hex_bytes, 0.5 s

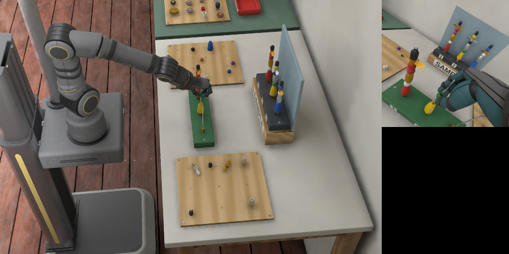R -2 1161 1201, -3 96 29, 100 1 8, 8, tips 13 29 104, 20 50 106, 5 49 105. Base. Camera 1286, -2 74 67, 100 3 0

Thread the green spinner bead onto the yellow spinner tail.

7A380091C80684E7FAFFF800800800800800800800800800800800800
